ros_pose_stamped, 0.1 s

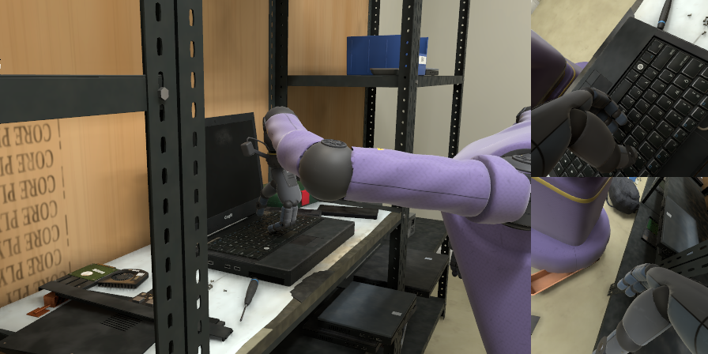R 280 -397 550, -11 -36 -93, 29 88 -38, 83, tips 17 -11 104, 26 92 107, 7 92 107. L 611 236 802, 55 -9 -83, 82 -14 56, 31, tips 17 -17 106, 26 -64 107, 7 -64 107. Camera 119 1137 1100, 47 -86 -20, -87 -48 0
right_pose: {position: {x: 0.2801, y: -0.3965, z: 0.5495}, orientation: {x: -0.156, y: -0.969, z: 0.190, w: 0.025}}
right_gripper: {position: 0.0826}
right_thumb: {thumb_x: 0.0167, thumb_y: -0.0109, thumb_z: 0.1042}
right_index: {index_x: 0.0263, index_y: 0.0918, index_z: 0.1066}
right_middle: {middle_x: 0.0072, middle_y: 0.0918, middle_z: 0.1066}
left_pose: {position: {x: 0.6110, y: 0.2364, z: 0.8021}, orientation: {x: 0.732, y: 0.616, z: 0.190, w: 0.220}}
left_gripper: {position: 0.0308}
left_thumb: {thumb_x: 0.0169, thumb_y: -0.0173, thumb_z: 0.1057}
left_index: {index_x: 0.0263, index_y: -0.0637, index_z: 0.1066}
left_middle: {middle_x: 0.0072, middle_y: -0.0637, middle_z: 0.1066}

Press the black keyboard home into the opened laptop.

right_pose: {position: {x: 0.2800, y: -0.3963, z: 0.5494}, orientation: {x: -0.153, y: -0.969, z: 0.191, w: 0.024}}
right_thumb: {thumb_x: 0.0167, thumb_y: -0.0108, thumb_z: 0.1042}
left_pose: {position: {x: 0.6135, y: 0.2358, z: 0.7926}, orientation: {x: 0.732, y: 0.615, z: 0.191, w: 0.221}}
left_gripper: {position: 0.0304}
left_thumb: {thumb_x: 0.0172, thumb_y: -0.0171, thumb_z: 0.1055}
left_index: {index_x: 0.0263, index_y: -0.0635, index_z: 0.1065}
left_middle: {middle_x: 0.0072, middle_y: -0.0636, middle_z: 0.1066}
